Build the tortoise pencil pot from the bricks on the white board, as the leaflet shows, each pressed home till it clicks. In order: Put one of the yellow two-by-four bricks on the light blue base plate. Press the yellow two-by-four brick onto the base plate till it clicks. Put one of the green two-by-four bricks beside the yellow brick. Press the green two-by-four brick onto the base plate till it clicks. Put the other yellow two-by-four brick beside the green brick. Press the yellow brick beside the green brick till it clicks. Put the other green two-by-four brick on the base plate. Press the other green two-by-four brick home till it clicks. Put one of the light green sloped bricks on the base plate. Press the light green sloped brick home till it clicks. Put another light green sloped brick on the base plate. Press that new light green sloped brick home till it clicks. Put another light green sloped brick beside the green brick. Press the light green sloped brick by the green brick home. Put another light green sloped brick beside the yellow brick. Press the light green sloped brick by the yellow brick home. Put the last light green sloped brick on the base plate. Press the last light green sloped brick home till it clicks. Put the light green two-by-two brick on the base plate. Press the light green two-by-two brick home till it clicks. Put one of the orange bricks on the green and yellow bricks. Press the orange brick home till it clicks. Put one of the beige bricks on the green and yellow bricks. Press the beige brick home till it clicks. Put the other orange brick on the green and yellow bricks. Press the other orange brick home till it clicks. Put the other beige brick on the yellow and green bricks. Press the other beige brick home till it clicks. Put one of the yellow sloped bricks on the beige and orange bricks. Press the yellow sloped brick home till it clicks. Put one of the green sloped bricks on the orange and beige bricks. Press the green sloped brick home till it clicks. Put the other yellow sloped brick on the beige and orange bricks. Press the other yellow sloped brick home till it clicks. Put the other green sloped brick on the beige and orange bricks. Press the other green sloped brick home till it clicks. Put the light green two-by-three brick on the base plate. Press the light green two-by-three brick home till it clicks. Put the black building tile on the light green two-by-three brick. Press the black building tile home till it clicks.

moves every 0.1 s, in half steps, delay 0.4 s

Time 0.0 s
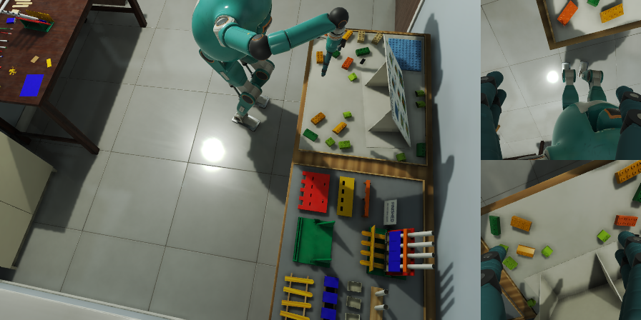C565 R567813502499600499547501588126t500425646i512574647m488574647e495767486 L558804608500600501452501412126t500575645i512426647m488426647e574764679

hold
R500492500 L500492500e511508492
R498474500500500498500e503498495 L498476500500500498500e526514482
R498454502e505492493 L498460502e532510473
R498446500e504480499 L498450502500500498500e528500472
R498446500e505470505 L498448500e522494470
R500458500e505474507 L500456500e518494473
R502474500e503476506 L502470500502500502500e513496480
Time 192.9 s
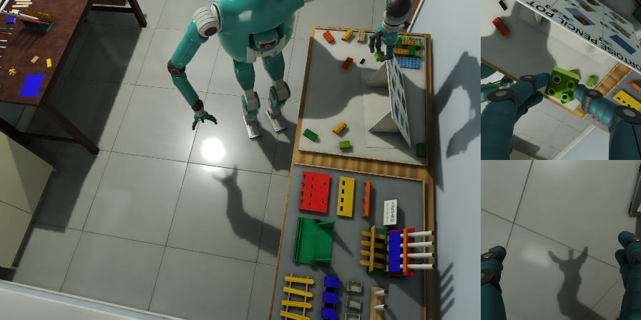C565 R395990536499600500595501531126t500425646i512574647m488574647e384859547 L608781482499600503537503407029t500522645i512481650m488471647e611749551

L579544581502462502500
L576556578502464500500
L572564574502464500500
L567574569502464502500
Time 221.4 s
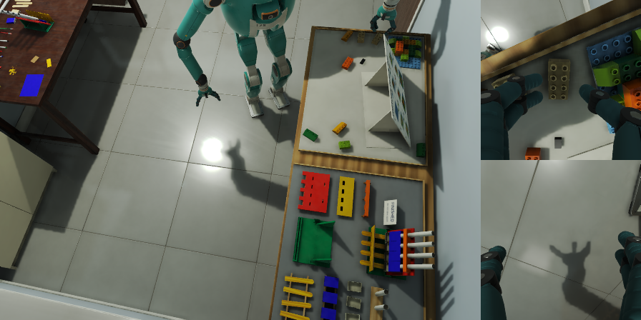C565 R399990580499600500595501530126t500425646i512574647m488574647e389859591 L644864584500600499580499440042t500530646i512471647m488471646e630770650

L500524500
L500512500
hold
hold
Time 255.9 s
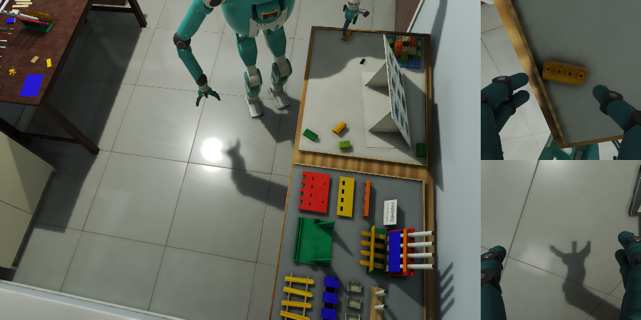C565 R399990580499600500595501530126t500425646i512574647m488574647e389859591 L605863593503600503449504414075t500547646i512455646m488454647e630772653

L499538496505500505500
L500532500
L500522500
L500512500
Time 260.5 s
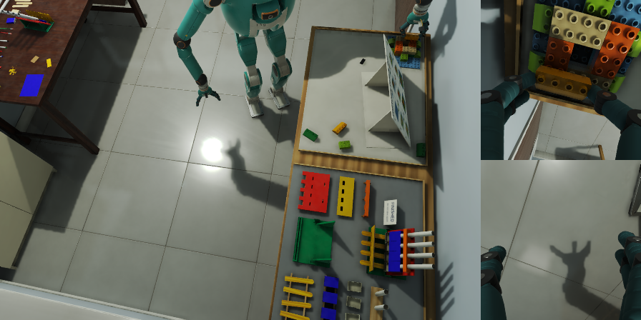C565 R399990580499600500595501530126t500425646i512574647m488574647e389859591 L678860571511599505401511504062t500538645i512464650m488454647e634775627

L500506500
hold
hold
L500506502t500502501i500515498
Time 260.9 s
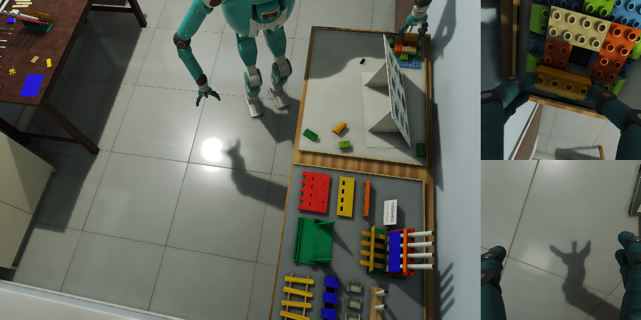C565 R399990580499600500595501530126t500425646i512574647m488574647e389859591 L678861570511599505401511504062t500538645i512464650m488454647e634775627

L500508502t500501500i500505500
L500506500i500499500m500499500
Lt500500499i500497500m500497500
L500496500t500501500i500496500m500496500
L500490502t500503500i500495499m500495500
L500474502t500509501i500486498m500491500
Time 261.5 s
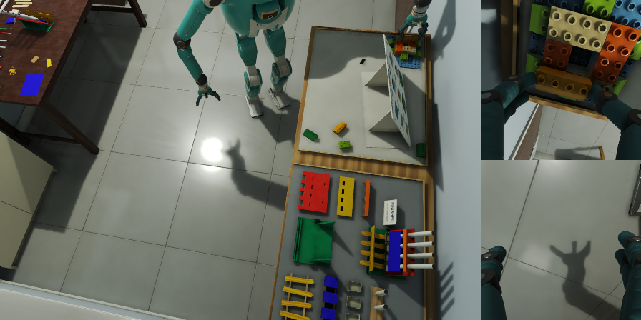C565 R399990580499600500595501530126t500425646i512574647m488574647e389859591 L678862570511599504401511504064t500541645i512465650m488454647e635775627

L502462500t500508500i500489497m500495499
L516464498498500498500t500505500i500493497m500499499
L532478497496500499500m500504500
L546492499494500499500i500501499m500505500
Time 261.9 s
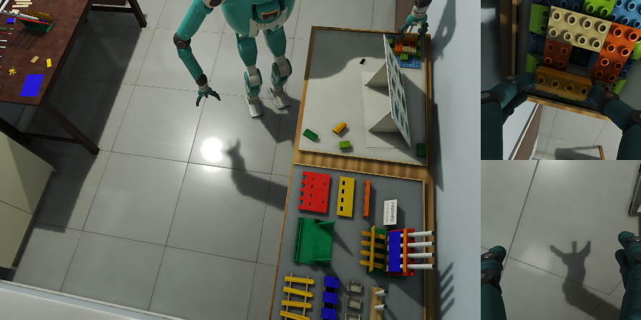C565 R400990580499600500595501530126t500425646i512574647m488574647e389859591 L678861571511599505401511504069t500542645i512461650m488451647e634775627

L552500498493502497500
L540504498495502497500m500503500
L524508498496500499500
L510510499
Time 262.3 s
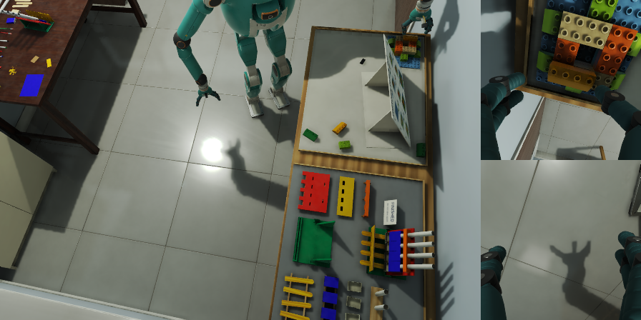C565 R399990580499600500595501530126t500425646i512574647m488574647e389859591 L681855570512599503401511503082t500549645i512451647m488448646e634774628

L502516500
L500522498
L500526500
L498530500
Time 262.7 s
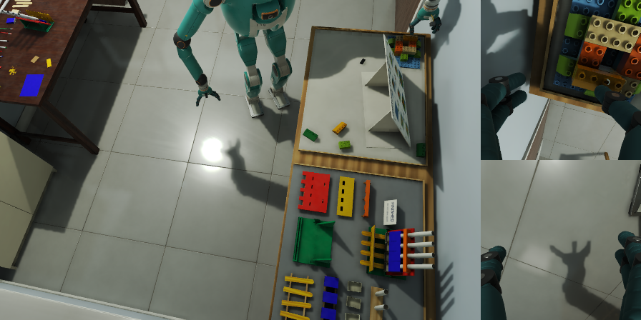C565 R399990580499600500595501530126t500425646i512574647m488574647e389859591 L690855570513599499401513504080t500549645i512452646m488451646e635776624

L500536500502500498500
Lt500503501
L501530496t500504502
L502530498t500505502
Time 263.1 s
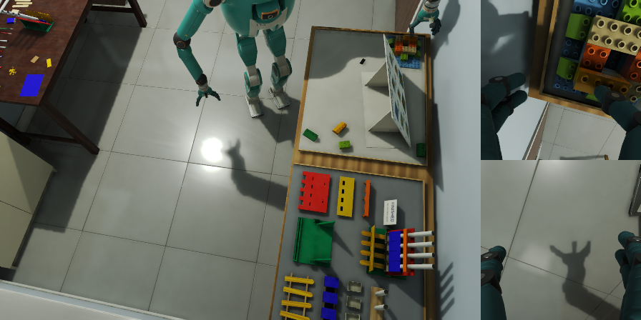C565 R399990580499600500595501530126t500425646i512574647m488574647e389859591 L690858570512599498401512503079t500548645i512452646m488452647e635777623

L502530502t500506502
Lt500507502
L504530501t500508502
Lt500509502
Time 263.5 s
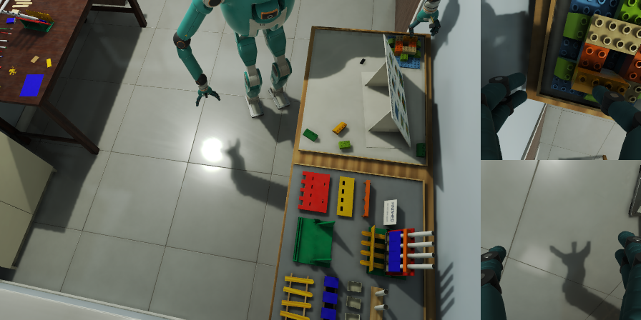C565 R399991581499600500595501530126t500425646i512574647m488574647e389859591 L689859570510599498401510503077t500546644i512452646m488452647e635778623

R502498498 Lt500510502
L502528500t500505501
L502512500t500496500i500506500m500505500
L502492498t500486499i500513500m500512500
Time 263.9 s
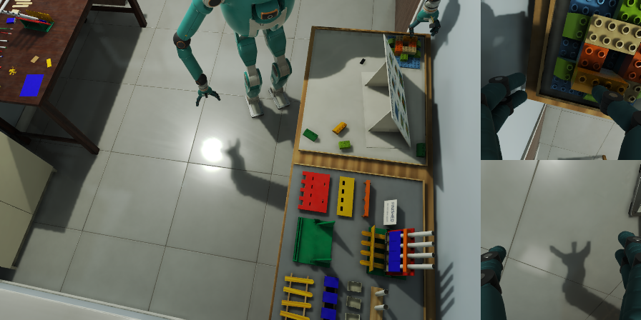C565 R399991581499600500595501530126t500425646i512574647m488574647e389859591 L689859570509600498400509503077t500545645i512452646m488452647e635778623

L504472499t500476497i500520499m500520499
L502456500499496494500t500504500i500498500m500499500
L498456502498482498500
L498462502494462501500
